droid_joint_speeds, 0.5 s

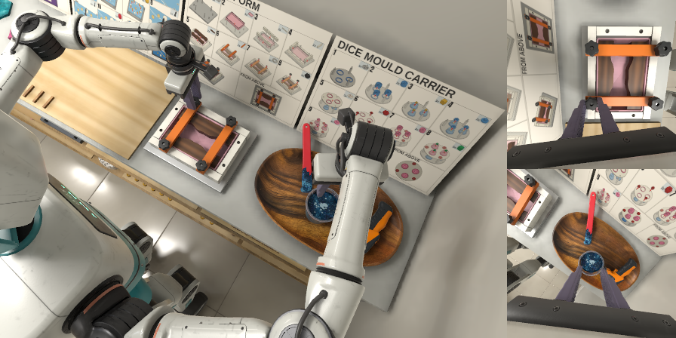R joints 129 47 -126 78 -65 91 -17, 515 -363 212, 0 0 -100, 63 -78 0, 45. L joints 91 22 -90 78 91 -91 -16, 527 99 84, 0 0 -100, -95 -31 0, 28. Torso joints 385. Base. Camera 238 -361 962, 25 21 -94, 64 -77 0

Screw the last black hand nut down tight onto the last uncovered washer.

[0.01, -0.01, 0.01, -0.02, 0.01, 0.02, -0.01, 0.65, 0.04, 0.00, -0.03, -0.01, 0.04, 0.00, -2.09, 1.00, -0.011, 0.000, 0.000, 0.000]
